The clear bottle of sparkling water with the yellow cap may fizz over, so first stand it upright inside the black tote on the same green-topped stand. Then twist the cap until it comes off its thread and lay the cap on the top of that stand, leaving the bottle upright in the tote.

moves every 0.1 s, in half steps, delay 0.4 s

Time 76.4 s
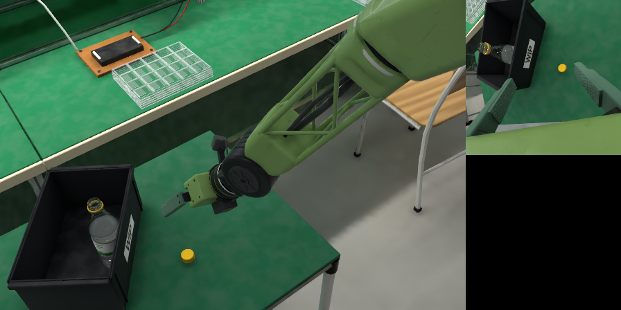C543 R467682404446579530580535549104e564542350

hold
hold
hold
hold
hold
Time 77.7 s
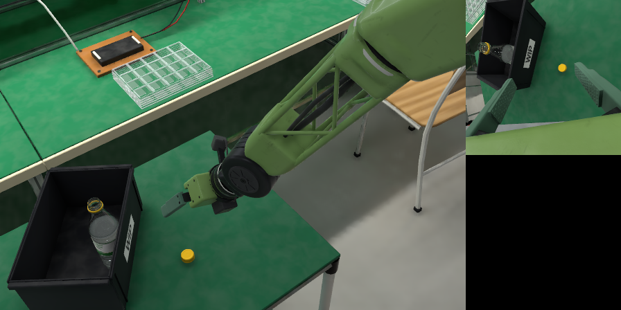C543 R467682404446579530580535549104e564542350

done
